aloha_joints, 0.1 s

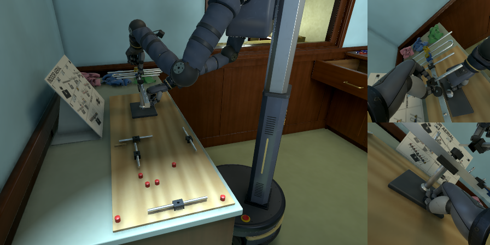R joints 16 -3 -55 67 -12 -23 28, 474 166 791, 26 24 -93, 71 60 36, 0, tips 34 67 99, 20 42 63, 5 40 64, -10 37 58, -22 37 54. L joints 18 33 -17 111 49 -80 -15, 495 194 985, -1 1 -100, -72 69 1, 8, tips 15 -30 124, 15 -61 125, 7 -45 63, -10 -42 56, -22 -42 51. Torso joints 826. Base. Camera -166 1140 1298, 37 -80 -46, -91 -42 -1
[0.307, 0.569, -0.294, 1.942, 0.854, -1.396, -0.255, 0.09, 0.015, -0.030, 0.124, 0.015, -0.061, 0.125, 0.007, -0.045, 0.063, -0.010, -0.042, 0.056, -0.022, -0.042, 0.051, 0.278, -0.060, -0.954, 1.163, -0.206, -0.407, 0.492, 0.00, 0.034, 0.067, 0.099, 0.020, 0.042, 0.063, 0.005, 0.040, 0.064, -0.010, 0.037, 0.058, -0.022, 0.037, 0.054, 0.826, 0.000, 0.000, 0.000]

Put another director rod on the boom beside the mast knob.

[0.401, 0.512, -0.366, 1.809, 0.890, -1.372, -0.370, 0.00, 0.016, -0.043, 0.120, 0.017, -0.048, 0.121, 0.007, -0.045, 0.063, -0.010, -0.042, 0.057, -0.021, -0.041, 0.052, 0.270, -0.071, -0.943, 1.120, -0.238, -0.387, 0.495, 0.00, 0.032, 0.057, 0.107, 0.020, 0.042, 0.064, 0.005, 0.040, 0.064, -0.010, 0.037, 0.058, -0.022, 0.037, 0.055, 0.825, 0.000, 0.000, 0.000]
